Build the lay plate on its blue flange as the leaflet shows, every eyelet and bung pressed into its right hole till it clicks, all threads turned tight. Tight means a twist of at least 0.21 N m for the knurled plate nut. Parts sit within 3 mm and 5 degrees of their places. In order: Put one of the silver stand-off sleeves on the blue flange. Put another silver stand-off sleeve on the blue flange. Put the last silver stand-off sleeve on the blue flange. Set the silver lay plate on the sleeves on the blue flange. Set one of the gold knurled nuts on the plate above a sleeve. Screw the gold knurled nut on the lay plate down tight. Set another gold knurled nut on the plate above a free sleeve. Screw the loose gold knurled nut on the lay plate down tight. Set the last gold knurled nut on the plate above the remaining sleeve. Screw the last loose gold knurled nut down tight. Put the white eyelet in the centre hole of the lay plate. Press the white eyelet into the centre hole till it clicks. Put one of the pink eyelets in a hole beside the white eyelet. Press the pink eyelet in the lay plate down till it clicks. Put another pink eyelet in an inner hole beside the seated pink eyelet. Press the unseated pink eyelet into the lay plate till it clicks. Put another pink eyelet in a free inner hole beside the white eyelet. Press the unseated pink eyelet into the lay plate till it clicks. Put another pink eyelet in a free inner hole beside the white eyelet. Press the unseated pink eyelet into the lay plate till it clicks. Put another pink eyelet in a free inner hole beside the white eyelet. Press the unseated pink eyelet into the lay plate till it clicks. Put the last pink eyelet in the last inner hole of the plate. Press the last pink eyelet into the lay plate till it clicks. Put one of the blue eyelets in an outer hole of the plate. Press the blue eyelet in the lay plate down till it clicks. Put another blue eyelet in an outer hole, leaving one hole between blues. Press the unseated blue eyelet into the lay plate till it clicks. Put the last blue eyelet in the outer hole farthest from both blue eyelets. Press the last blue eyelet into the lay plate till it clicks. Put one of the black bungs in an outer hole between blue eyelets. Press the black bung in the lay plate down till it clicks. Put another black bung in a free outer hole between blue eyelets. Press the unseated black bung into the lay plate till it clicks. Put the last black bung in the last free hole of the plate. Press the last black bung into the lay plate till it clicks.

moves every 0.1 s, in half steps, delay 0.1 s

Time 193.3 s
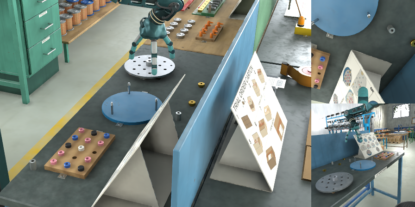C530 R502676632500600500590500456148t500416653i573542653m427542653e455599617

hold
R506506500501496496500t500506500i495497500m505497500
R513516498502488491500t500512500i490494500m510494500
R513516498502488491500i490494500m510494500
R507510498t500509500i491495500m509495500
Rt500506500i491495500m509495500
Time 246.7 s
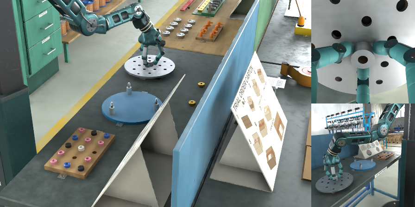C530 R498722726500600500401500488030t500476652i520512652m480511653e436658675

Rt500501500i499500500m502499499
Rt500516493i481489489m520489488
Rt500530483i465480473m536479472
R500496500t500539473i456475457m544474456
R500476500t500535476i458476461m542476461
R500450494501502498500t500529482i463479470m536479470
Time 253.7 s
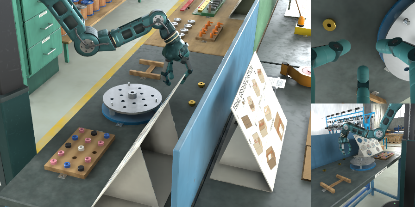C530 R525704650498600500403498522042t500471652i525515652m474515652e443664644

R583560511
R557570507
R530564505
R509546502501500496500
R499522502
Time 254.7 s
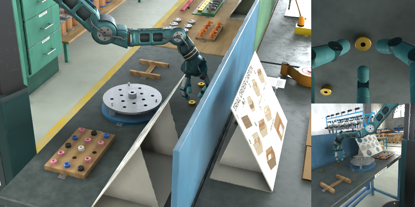C530 R540720652500600500403500523043t500470652i525515652m474515652e458653646

R500544500
R500540500
R500524500
hold
hold
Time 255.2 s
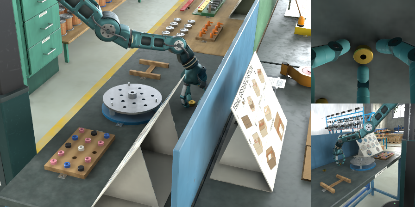C530 R540729652500600500403500522043t500470652i525515652m474515652e461651647

hold
Rt500505500i496498500m504498500
hold
Rt500505500i496498500m504498500
Rt500505500i496498500m504498500
R500500500t500505500i496498500m504498500
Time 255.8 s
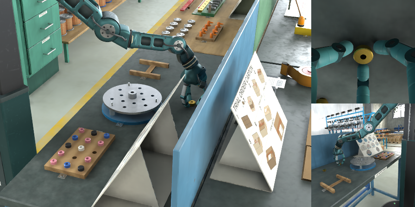C530 R540729652500600500403500522034t500475652i522513652m478513652e461651647

Rt500505500i496498500m504498500
Rt500505500i496498500m504498500
Rt500505500i496498500m504498500
Rt500500499i499500500m504497500
Rt500507496i490494495m509495495
Rt500515492i480489488m519489488
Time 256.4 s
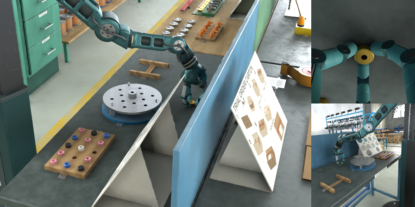C530 R540729652500600500403500523024t500481653i518510653m482510653e461651647

Rt500519490i477486485m522487485
R500490500t500515493i481489489m517490490
R500470500t500514494
R497444497
R488418495500498500500
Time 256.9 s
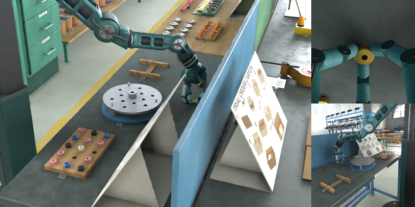C530 R540727652500600500403500523021t500483651i517510652m484509651e460652646

R468412485t500516492i478487487m519489489
R443422474499498502500t500518491i476486485m521488487
R420448465499498502500t500520490i474484483m524487485
R408472460500496503500t500520489
R403490456i474484482
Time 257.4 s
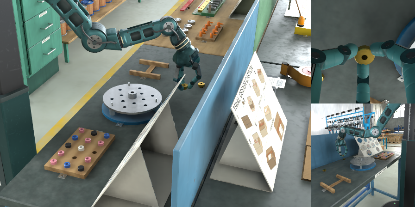C530 R530708647501600500402501521020t500483652i517510652m484509651e448662643

R402498455
R414502462500498500500
R433502471
R458500482
hold
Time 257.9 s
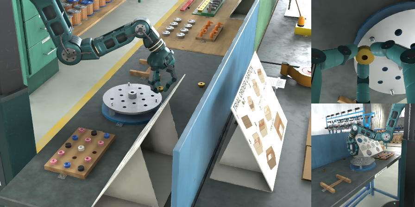C530 R508707637501600500402501519020t500483652i517510652m484509651e427671639

hold
hold
hold
R501516498
R503530500
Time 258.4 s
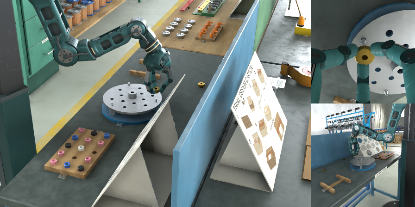C530 R506707636500600500402500519020t500483652i517510652m484509651e426671638

R503536500t500519490i474484482m524488485
R502532501i474484482m524488485
R500526500i474484482m524488485
R500520500i474484482m524488485
R498514499i474484482m524488485
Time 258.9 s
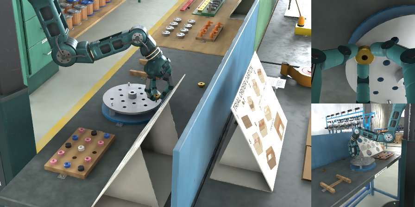C530 R506714636500600500402500519020t500483652i517510652m484509651e424672638

Ri474484482m524488485
Ri474484483m524488485
Ri474484483m524488485
R500502497500506500500i474484483m524488485
R500502497499538502500i474484483m524488485
R501502496499570502500i474484483m524488485
